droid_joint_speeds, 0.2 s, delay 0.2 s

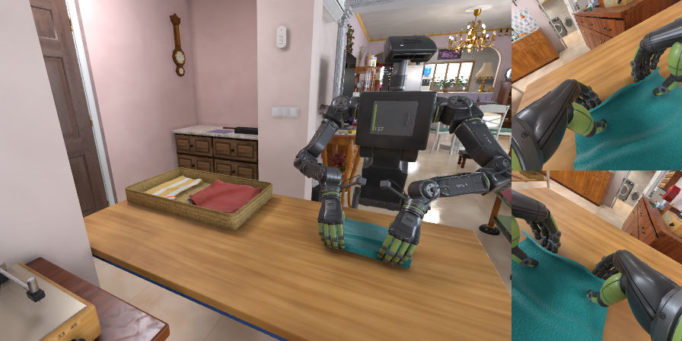R joints 34 23 -41 86 27 -57 38, 582 -103 824, 6 26 -96, 99 7 8, 34, tips 15 22 125, 21 71 125, 4 71 125, -13 70 121, -28 73 109. L joints 52 24 -71 82 28 -48 64, 582 23 823, 7 -30 -95, -99 10 -10, 33, tips 15 -22 124, 21 -70 125, 4 -70 125, -12 -71 122, -28 -73 109. Torso joints 445. Base. Camera 1334 -21 1295, -85 -44 -31, -46 89 -1

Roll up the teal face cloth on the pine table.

[0.01, -0.01, 0.00, -0.03, 0.00, 0.02, -0.01, 0.81, 0.000, 0.015, 0.000, 0.000, -0.013, 0.000, 0.000, -0.016, 0.000, 0.000, -0.016, 0.000, 0.000, -0.016, 0.000, 0.00, 0.01, 0.00, -0.02, 0.02, 0.02, -0.02, 0.78, 0.000, -0.011, 0.000, 0.000, 0.016, 0.000, 0.000, 0.016, 0.000, 0.000, 0.016, 0.000, 0.000, 0.014, 0.000, 0.000, 0.000, 0.000, 0.00]
